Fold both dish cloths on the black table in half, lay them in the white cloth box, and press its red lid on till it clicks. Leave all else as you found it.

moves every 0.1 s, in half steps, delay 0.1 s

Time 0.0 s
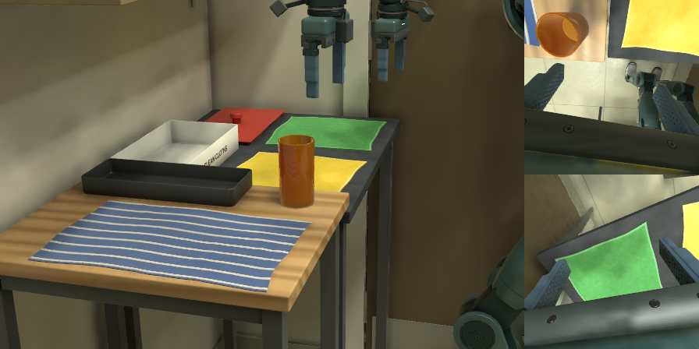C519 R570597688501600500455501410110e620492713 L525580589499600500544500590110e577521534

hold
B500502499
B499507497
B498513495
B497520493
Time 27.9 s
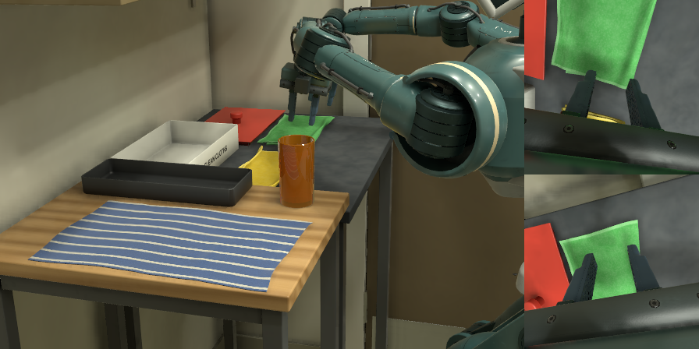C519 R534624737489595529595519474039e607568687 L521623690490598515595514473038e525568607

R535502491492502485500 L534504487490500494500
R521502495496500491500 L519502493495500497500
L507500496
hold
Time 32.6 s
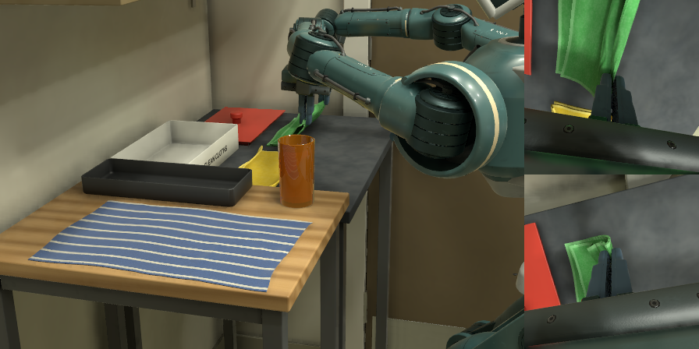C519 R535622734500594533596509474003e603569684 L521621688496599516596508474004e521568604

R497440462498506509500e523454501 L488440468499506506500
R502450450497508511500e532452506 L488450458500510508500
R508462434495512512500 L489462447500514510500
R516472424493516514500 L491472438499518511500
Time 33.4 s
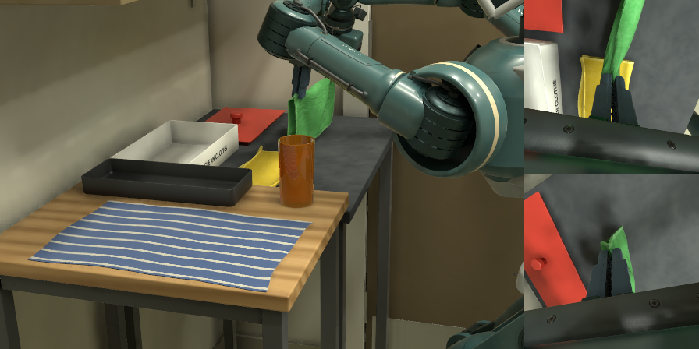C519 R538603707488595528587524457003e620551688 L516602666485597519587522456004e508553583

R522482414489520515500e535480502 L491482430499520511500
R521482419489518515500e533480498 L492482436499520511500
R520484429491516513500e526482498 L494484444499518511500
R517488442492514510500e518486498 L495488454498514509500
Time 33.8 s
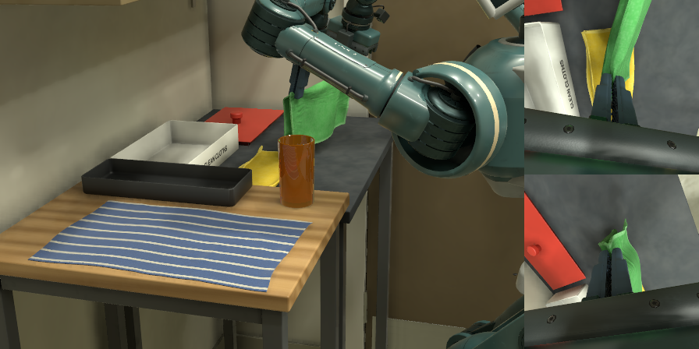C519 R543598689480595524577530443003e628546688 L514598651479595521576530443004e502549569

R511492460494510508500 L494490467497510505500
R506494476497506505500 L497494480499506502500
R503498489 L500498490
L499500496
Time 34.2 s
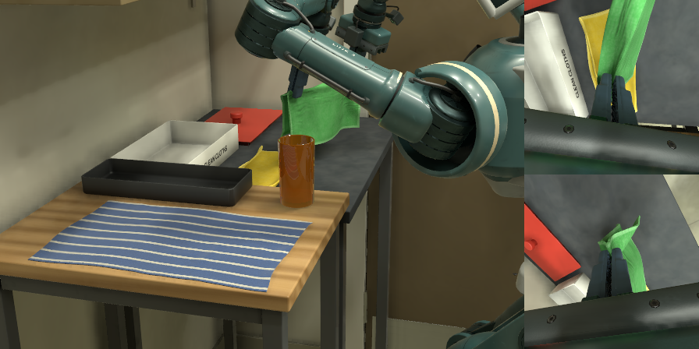C519 R546596679476595522570532436003e631544687 L514595644476595522570532436004e500548561

hold
L498500500498500500500
R500500500
L500500500
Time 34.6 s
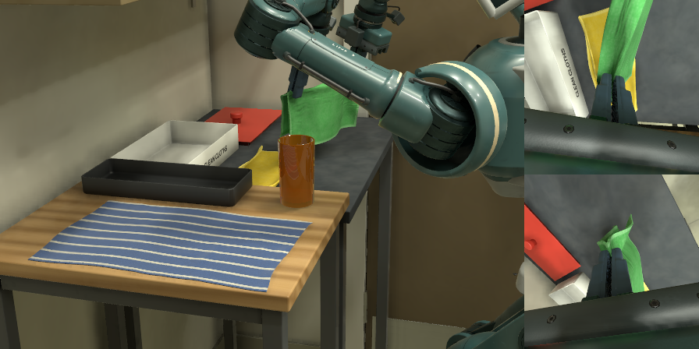C519 R546596679476595522570532436003e631544687 L513595643476595522570532436004e500548561

hold
hold
hold
hold
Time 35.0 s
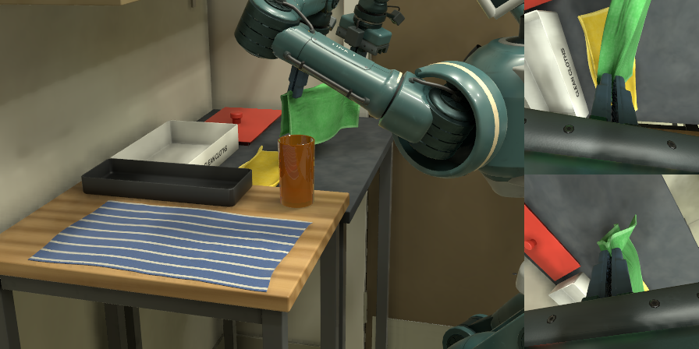C519 R546596679476595522570532436003e631544687 L513595643476595522570532436004e500548561

hold
hold
B500499501
B502497510
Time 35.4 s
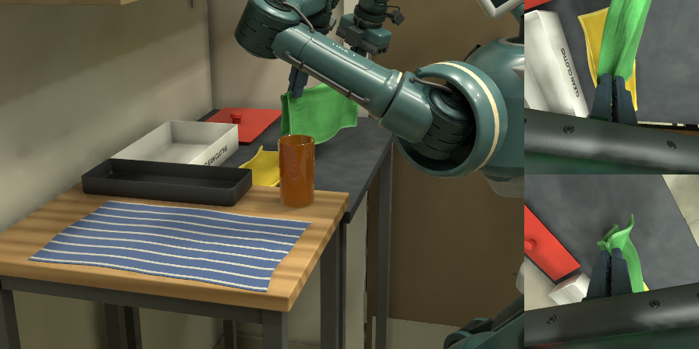C519 R546596679476595522570532436003e631544687 L513595643476595522570532436004e500548561

B505493524
B509488539
B512484552
B514482562
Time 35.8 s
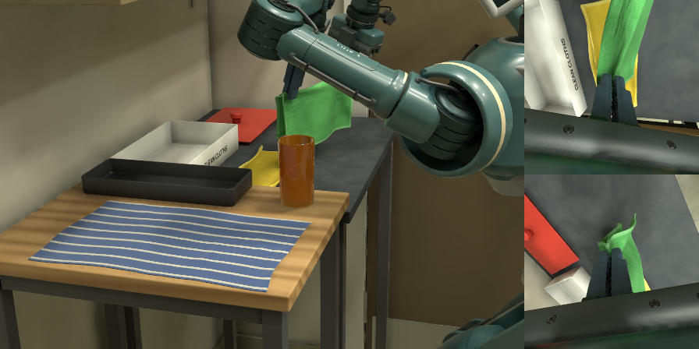C519 R540596677475595520574532441003e624544692 L510595640475595520574532441004e502548557

B516481568
B516480569
B516480567
B514483559
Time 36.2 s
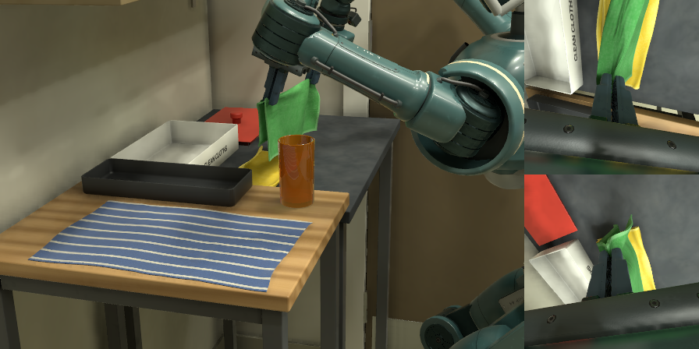C519 R521596670472595515584532457003e601544701 L499595628471595515584532457004e509548545

B511486550
B507490536
B504494522
hold
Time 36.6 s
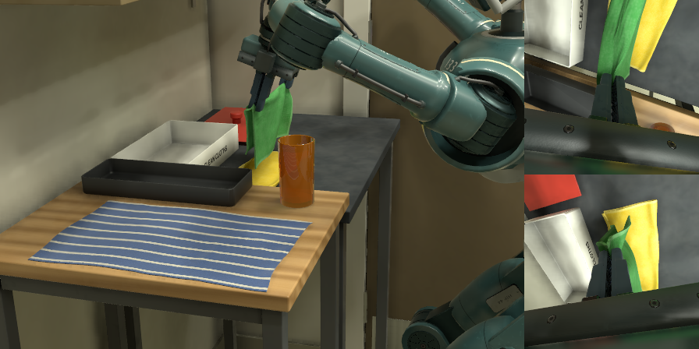C519 R508596663470595510590532470003e583544706 L493595617469595510590532470004e515548537

hold
hold
hold
hold
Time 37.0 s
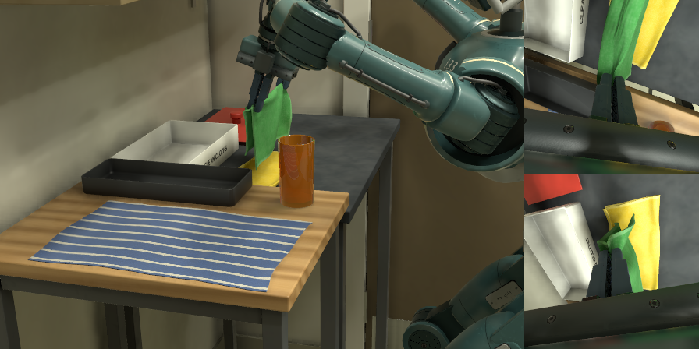C519 R508596662469595510590532471003e581544706 L493595616469595510590532471004e516548536

hold
hold
hold
hold
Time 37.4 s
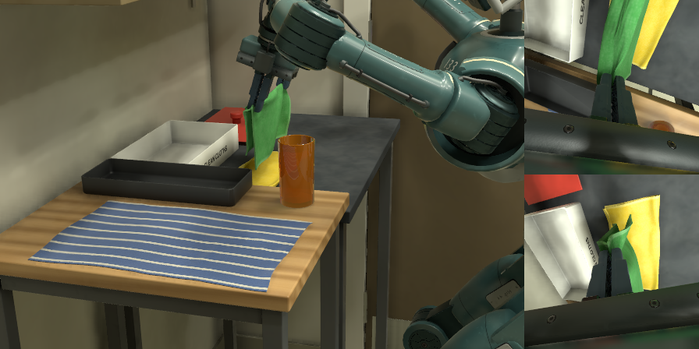C519 R508596662469595510590532471003e581544706 L493595616469595509590532471004e516548536

hold
hold
hold
hold
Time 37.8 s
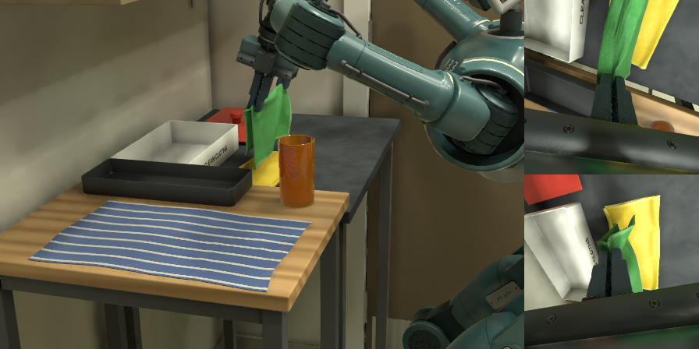C519 R508596662469595510590532471003e581544706 L493595616469595509590532471004e516548536

hold
hold
hold
hold
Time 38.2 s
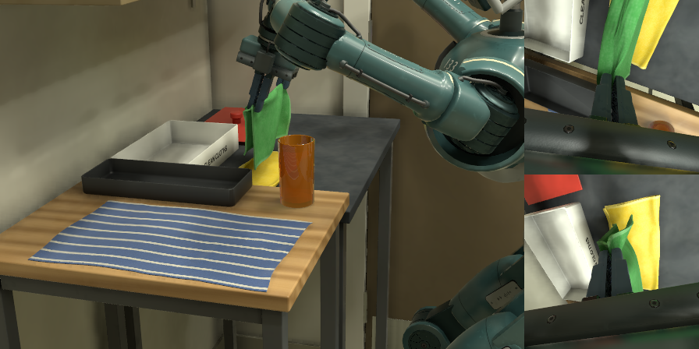C519 R508596662469595510590532471003e581544706 L493595616469595509590532471004e516548536

hold
hold
R490496502501500506500 L490496502501500504500
R479492507503500512500 L477494508503500512500
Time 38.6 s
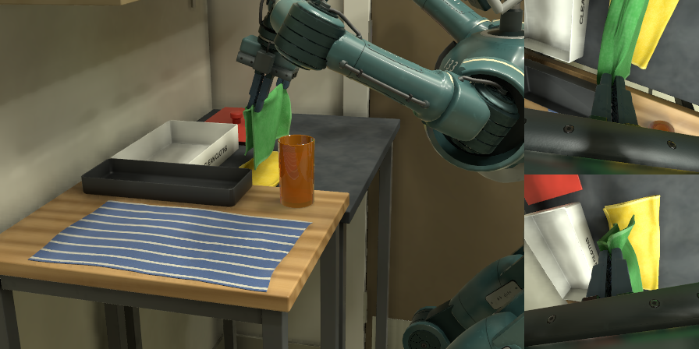C519 R507596662469595510590533472003e581544706 L493595616469595510590533471004e516548536

R462488513506500517500 L462488512505500519500
R447484517508500525500 L449484517508500525500
R440482517510500531500 L441482519509500529500
R437480520510500533500e497496495 L437482520510500531500
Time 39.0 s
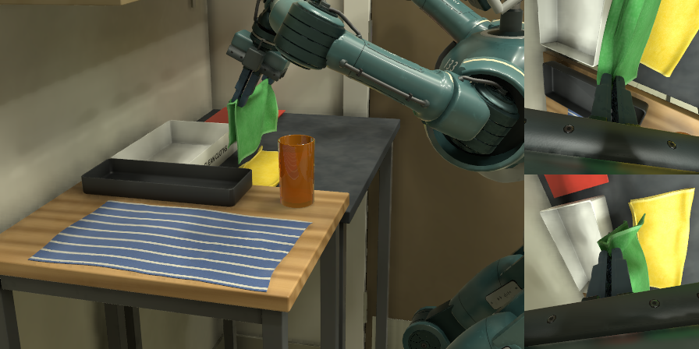C519 R498593665455588514584547473003e581544706 L484592619455588514584547473004e516548537

R433480521510500531500e494498491 L435480520510500531500
R433482521509500529500e487504491 L433484521509500529500e500500508
R429492522507500521500e479512489 L429492522508500523500e496504516
R424500525504500516500e469516485 L423498523506500515500e489512523
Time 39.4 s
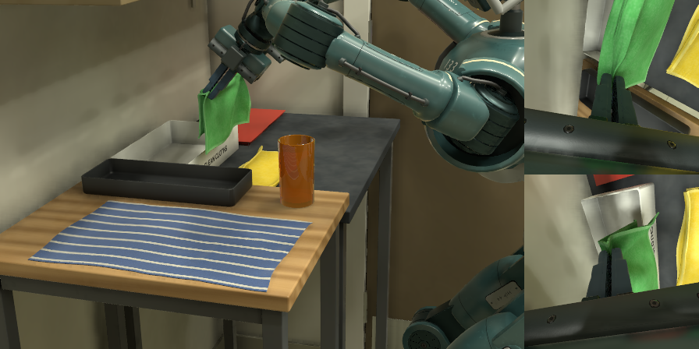C519 R483590669437575520572566477003e579544704 L469588624437575520572566477004e515548538

R420512526502500510500 L419512524502500510500e485522532
R418520526502500508500 L419522524501500506500e485526539
R422528525 L421530524e486530543
R422534525501500504500 L421534524500500502500
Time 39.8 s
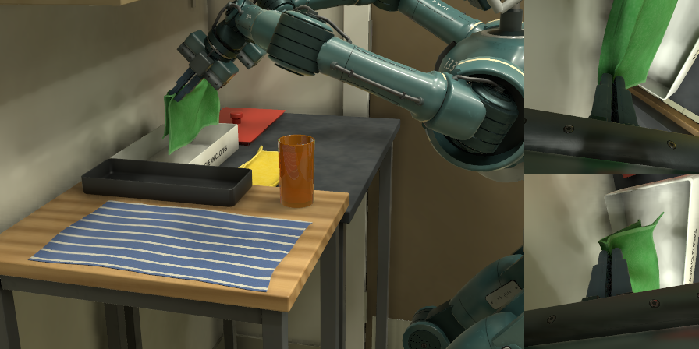C519 R466593675433571521567571479003e570549699 L451591630433571521568570479004e513552545

R424536525501500504500 L423536523500500502500
R426536525 L423534523
R430536524 L429534522
R437538522 L439538519
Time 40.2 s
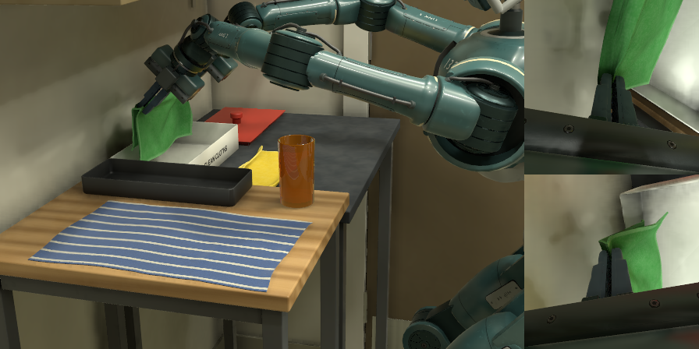C519 R449600680432570521566572479003e560559692 L434599635432571521567571479004e510561557

R464544511497500495500 L466542511499500494500
R496548501495500487500 L494544501497500486500
R525548494495500479500 L525548492495500479500
R544552487493500473500e501502506 L546552485492498475500e497504488
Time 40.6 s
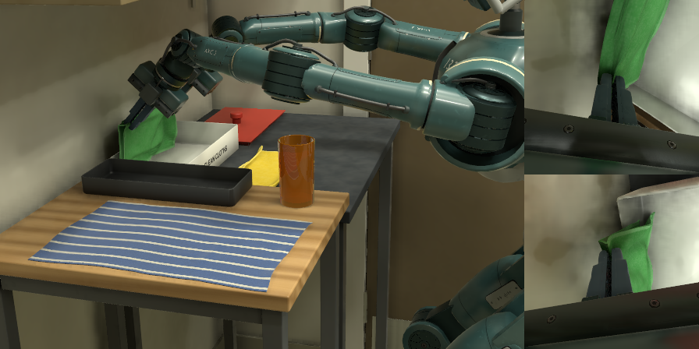C519 R444610682436575519571567477003e553569683 L429609637438576520572565477004e510569566

R553554483491500471500 L553552483491498473500e497502486
R554552485491500471500 L553552483491500473500e495506489
R548550486491500471500 L548552484491500473500
R544548485491500473500 L544550485492500475500
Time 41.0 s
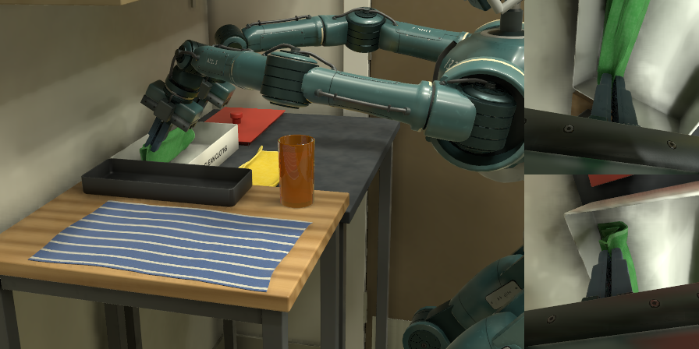C519 R455622679453587514583549474003e554570686 L441620633454588514584548474004e509570563

R540546488494500477500 L538546487492500477500
R536542489495500479500 L534542489493500479500
R527532491494500483500 L527532493496500484500
R516522496495500489500 L517520494498500490500
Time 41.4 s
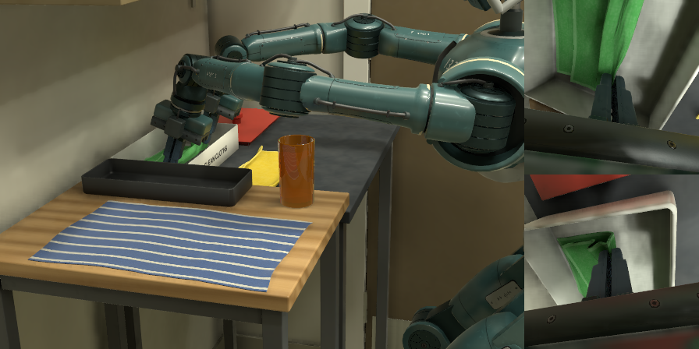C519 R463631676469595510590533472003e554573686 L449630630469595510590532471004e508574563

R508510498
L502504500
hold
L500500500
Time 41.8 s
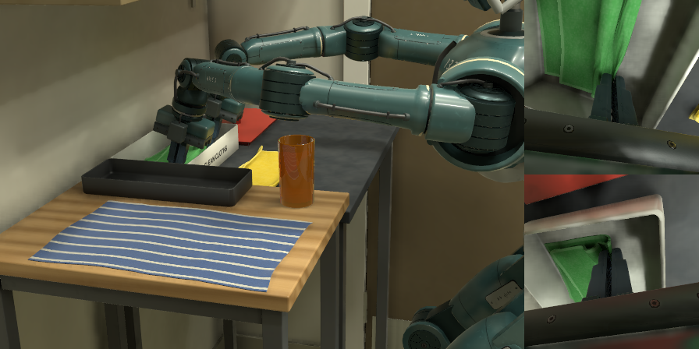C519 R464633675472596508591529471003e553575686 L450632630472595509591530471004e508575563

L502500500498500499500
R504500499499500496500 L504500499497498495500
R510500498498500492510 L508500498498500490504
R511502495498500490505 L509502496498500490500
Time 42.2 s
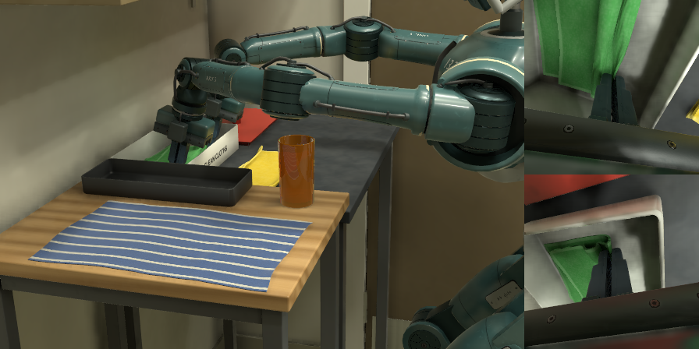C519 R465633675474596508592528471004e553575686 L451632630474596508592527471005e508575564

R509502496498500492503 L512500497498500490507
R507496496499500494500 L508494498498500492500
R506486499500500498508 L504486499499500496503
R504472499 L504474499
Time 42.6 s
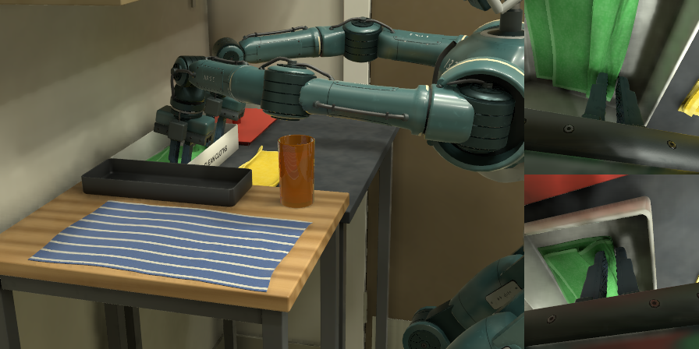C519 R467632674479597507593522471016e553575685 L453631629481598506593520471016e509576565

R506462499500500500507 L506462499500500502508
R510450498e510466506 L510450498
R519444493502500501508 L517444494500500502507e503462479
R536448489502500500500 L536450489
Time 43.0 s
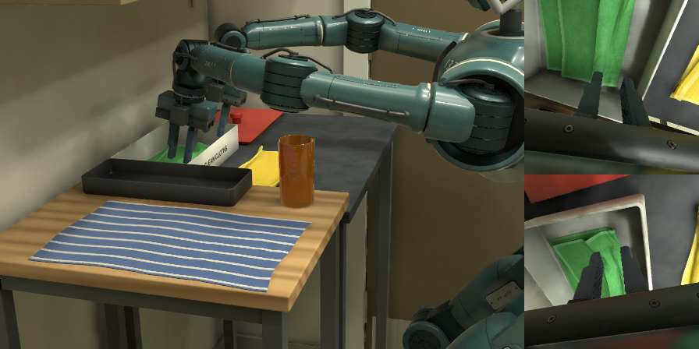C519 R469623674478597507593523471027e554570686 L454622629480598506593521471028e509572564

R553460483500500498504 L555460482500500500504
R573480478497502495500 L570480476499500496500
R586496475496502491500 L582496474498500492500e501480446
R590510472497502488500 L586510473495502489500
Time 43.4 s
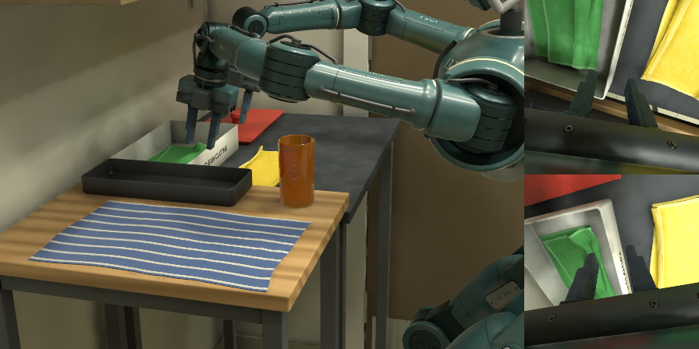C519 R482616670480598507593521470035e561562695 L467615624480598506593521471035e509565553

R590518472497504488503e536486538 L586518473495504487504
R590522472495504489500e531490534 L586522473497504486500
R590524472495504487500e528498530 L584524473497504486500
R588526472495504487500e525500527 L582524474495504487500
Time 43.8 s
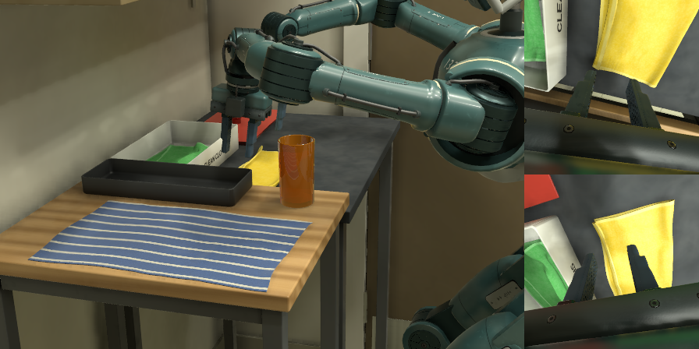C519 R502620664488599505594513467038e569559704 L486619618489599504594512468039e509563544

R580522474495504487500 L574522475495504487500
R559516481498502490500 L555516482498502490500
R540512488499502494500 L536510489499502494500
R519506493 L517506494499502496500
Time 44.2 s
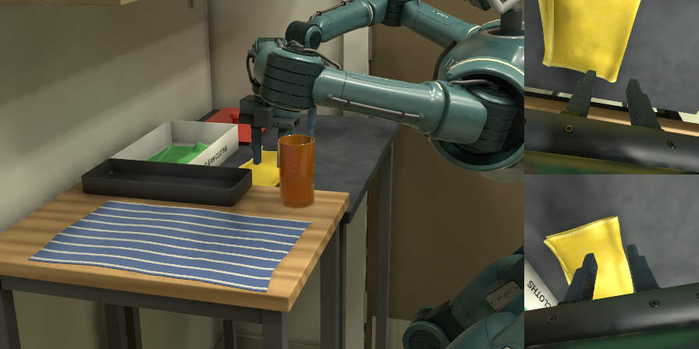C519 R517624659496600503593505465038e574560709 L500623614496600501594504465039e509564538

L506502499
R500500500500500498500
hold
R498504500 L500504500
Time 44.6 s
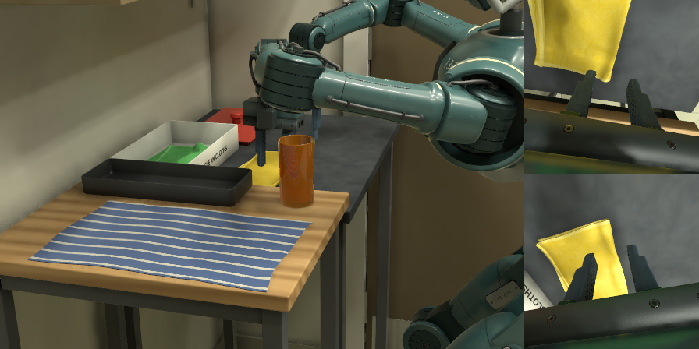C519 R519625658497600502593504464038e574560710 L502623613497600501593503465039e509565537

R499522504 L500522502
R500540508498498500500 L499540504
R500544510 L499546506
R500540510 L501542504
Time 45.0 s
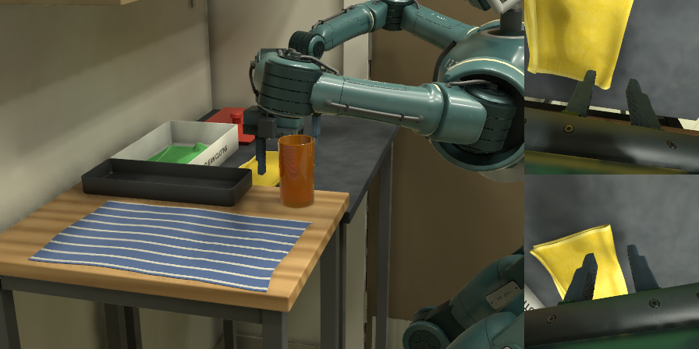C519 R519631660497600501594503465038e574563711 L502629614497600501593503465039e508567538

R501532506 L500532502
R500524500 L500526502500498500500
R500516500 L500516500
R500510500 L500510500500500500500
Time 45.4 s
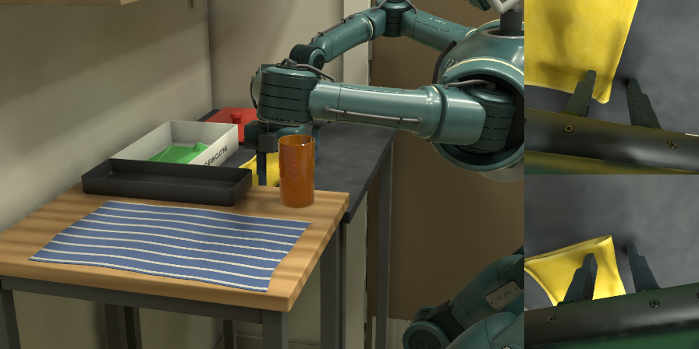C519 R519637661497600501594504465038e574566712 L502635614497600501594503465039e507571539

R500508500500500498500
R500506500500500498492 L500506500500500498492
R496506501 L496506501
R493506504500500498483 L492506502500500498485
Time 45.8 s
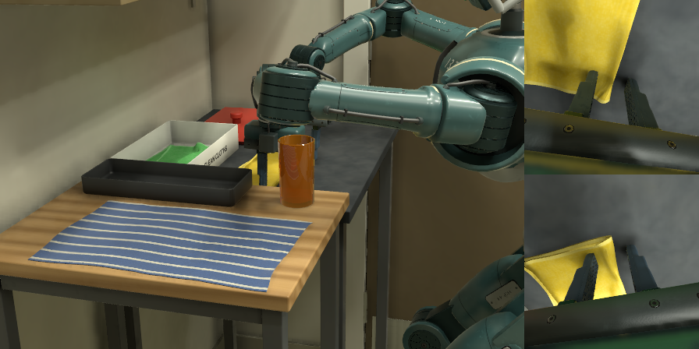C519 R519637661496600501594504465032e574567712 L501635614496600501594504465031e508571539

R493506504 L490506502
R493506504499500496488 L490506502500500498488
R491506504 L490506502
R489504505500500500494 L490506502500500498494
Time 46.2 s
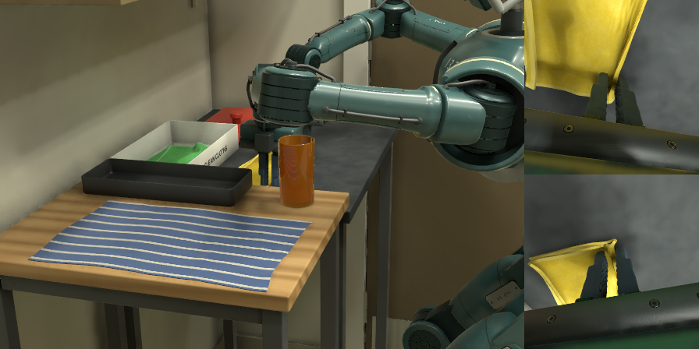C519 R517637661497600501594503465011e573567711 L499635615496600501594504465011e507571540

R487506505500500500495 L489506505500500498495
R485508508 L486506503
hold
hold
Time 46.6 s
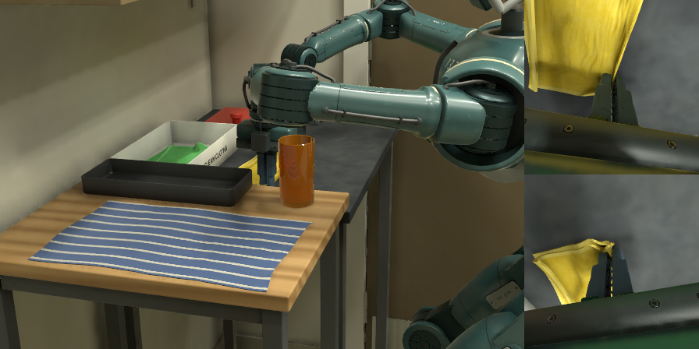C519 R515636661497600501594503465004e572567710 L498635616497600501594503465004e507572541

L494506499
hold
hold
hold
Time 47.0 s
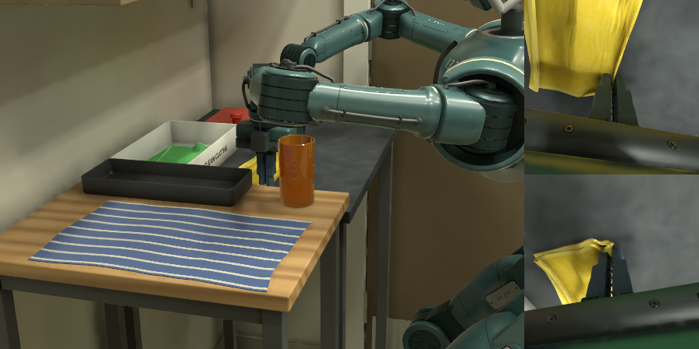C519 R515636661497600500594503465004e572567710 L498635616497600501594503465004e507572541

hold
R494492508503500505500 L492492500501500506500
R490474509505500511500 L486474501503500512500
R484450510507500519500 L483450504505500519500
R481432507508500525500 L481432507506500525500
